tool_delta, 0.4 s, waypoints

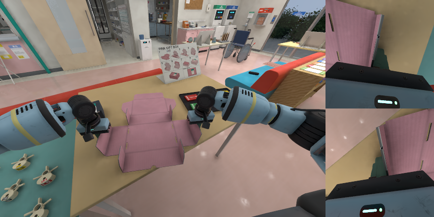R 175 460 358, -1 100 1, -99 0 -13, 0. L -290 461 298, 1 100 0, -99 1 -13, 0. Base. Head -9 41. Camera 1253, 0 66 75, 100 0 0

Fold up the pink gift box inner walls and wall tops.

R500508502500500500501 L500493502500500500501 B500500500
